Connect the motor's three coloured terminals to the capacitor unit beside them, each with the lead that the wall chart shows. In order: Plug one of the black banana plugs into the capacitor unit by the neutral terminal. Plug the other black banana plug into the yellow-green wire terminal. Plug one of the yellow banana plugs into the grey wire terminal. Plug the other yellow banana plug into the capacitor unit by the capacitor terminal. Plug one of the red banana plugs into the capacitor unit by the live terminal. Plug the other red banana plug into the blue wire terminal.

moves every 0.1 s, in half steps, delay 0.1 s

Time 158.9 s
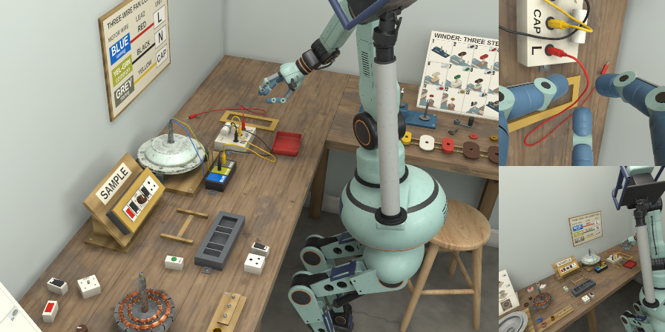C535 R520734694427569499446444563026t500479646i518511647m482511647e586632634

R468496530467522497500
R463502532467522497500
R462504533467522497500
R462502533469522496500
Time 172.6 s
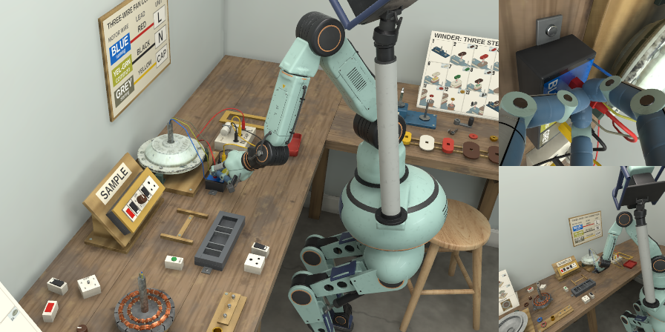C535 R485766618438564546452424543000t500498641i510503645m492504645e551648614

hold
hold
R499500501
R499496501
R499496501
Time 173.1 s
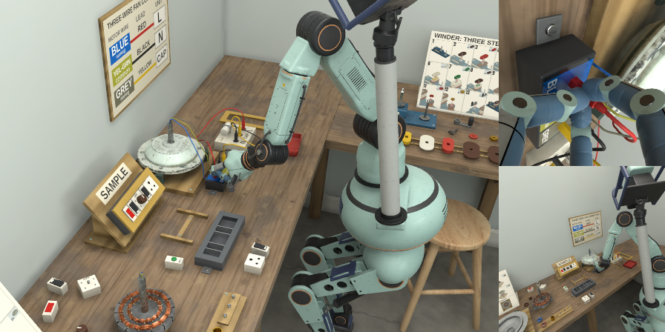C535 R485766618439565545452424543000t500498642i510503645m492503645e552647615

hold
hold
R499502501
R499504501m530485474
R499506501t500509494i477491483m522489483
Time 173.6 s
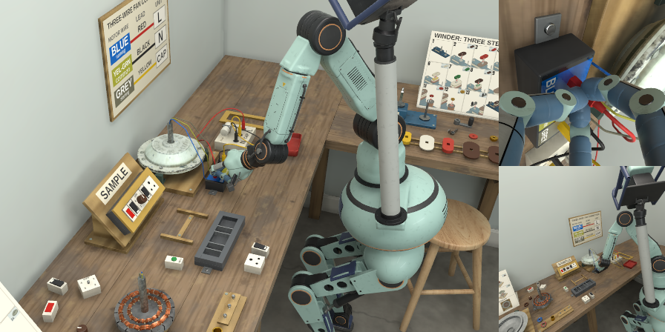C535 R485766618439565545452424543000t500497642i510502645m491503645e552647615

Rt500494501i494500495m505499495
Rt500483505i507507501m492506501
Rt500483505i509509502m490508502
Ri510510503m489509503
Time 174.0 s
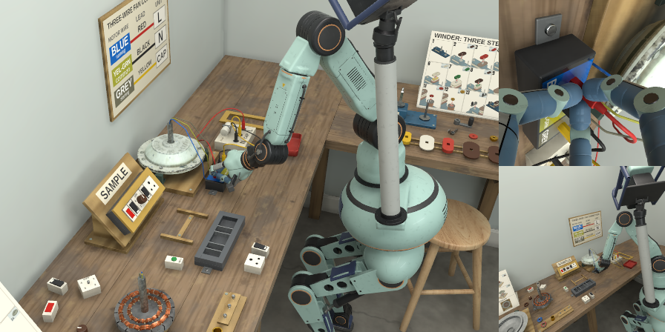C535 R485766618439565545452424543014t500486645i514506645m487507645e551648614

Rt500493502i507507502m494505502
Rt500492502i502502500m498501500
Rt500491503i499499500
Rt500490503m501499500
Rt500489504
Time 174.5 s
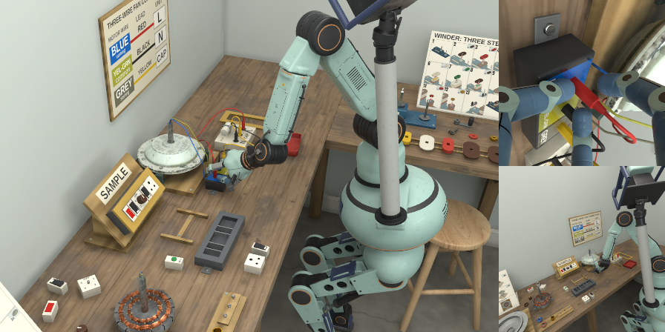C535 R485766618439565545452424543023t500484645i518511647m482511647e551647615

Rt500488504
R501504499t500487504
R504502496t500486504
R516496488
R527486479t500486505
R538476470500498497500t500487504
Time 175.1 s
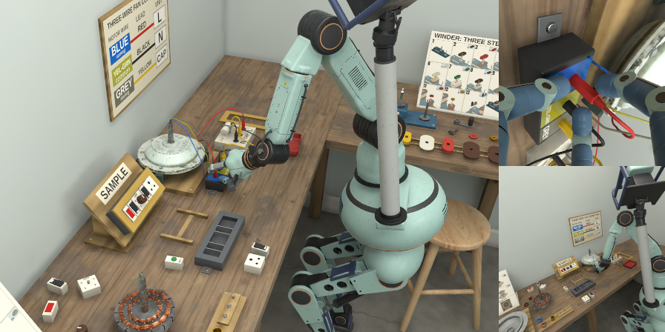C535 R488764616439565545452424543028t500476647i518511647m482511647e554646614

R541468464498496493500
R536456460496490486500t500503499
R529450459495484479500t500502498i506503500m494503500
R525450458492480476500t500500498i508504500m492505500
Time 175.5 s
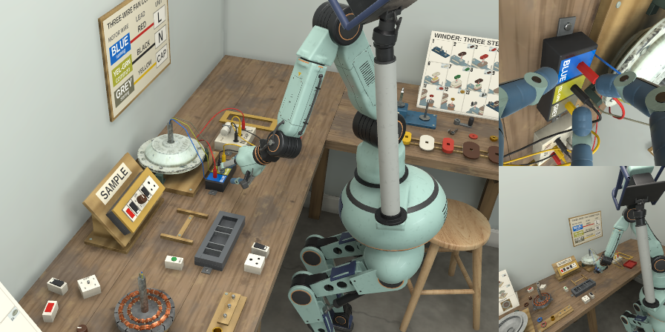C535 R496756607442571539442430541032t500471648i519511647m481511647e566639618

R523448456490478475500
R522448458492478476500t500499499
R522448458490478478500
R522452461489478479500
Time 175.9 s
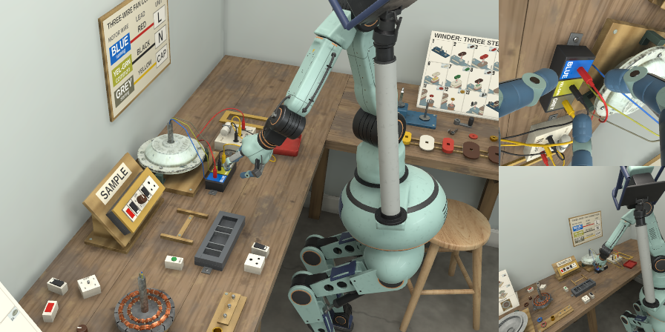C535 R501745598449582525425443534044t500470647i526515647m474515647e578634626

R521454462491478481500
R517464469492482485500
R510476477494488489500
R505488488
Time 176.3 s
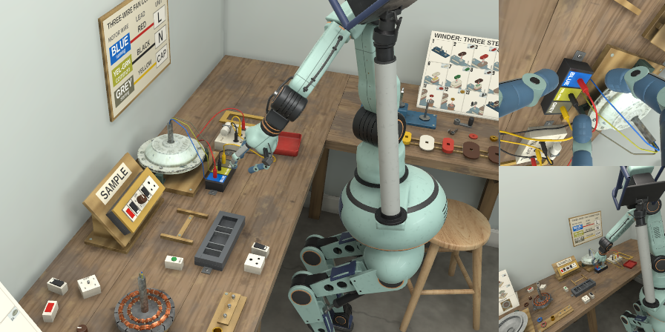C535 R505737591456589514415454526044t500470647i526515647m474515647e585632631

R500496497499498499500
hold
hold
hold
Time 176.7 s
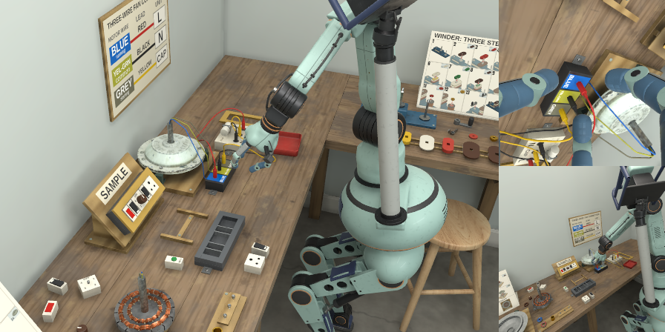C535 R505736590456589513415454526044t500470647i526515647m474515647e585632631

hold
hold
hold
hold
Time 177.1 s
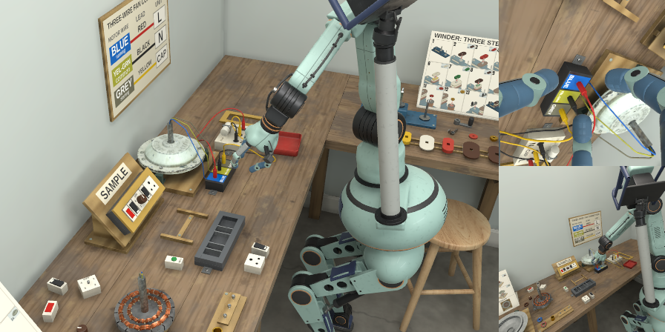C535 R505736590456589513415454526044t500470647i526515647m474515647e585632631

hold
hold
hold
hold
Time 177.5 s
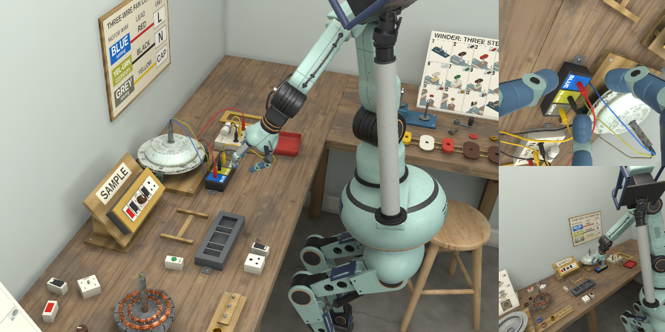C535 R505736590456589513415454526044t500470647i526515647m474515647e585632631

done
